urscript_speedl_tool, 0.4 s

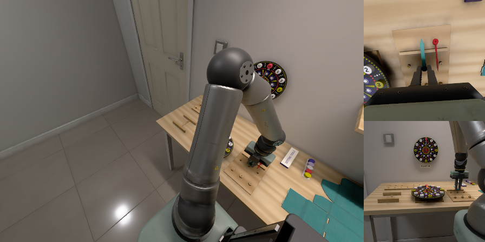R 350 628 314, 0 100 0, 67 0 -75, 14. Base. Camera 672, 0 72 70, 100 0 0

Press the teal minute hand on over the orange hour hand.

speedl(in_tool([-0.016, -0.116, -0.131, 0.00, 0.00, -0.01]), a=5)
rq_move(255)
set_base([0.000, 0.000, 0.000])
